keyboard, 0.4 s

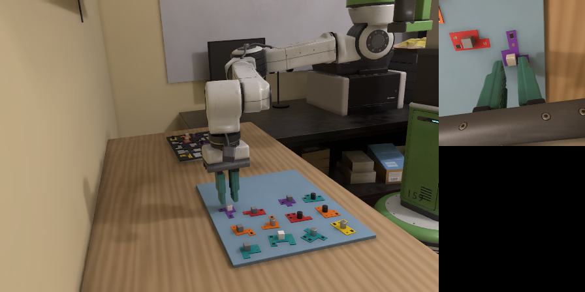R -2 362 727, 0 100 0, -97 0 -26, 19. Base. Camera 404, -2 32 95, 100 6 0

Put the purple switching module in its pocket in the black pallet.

> f12 s1 x12
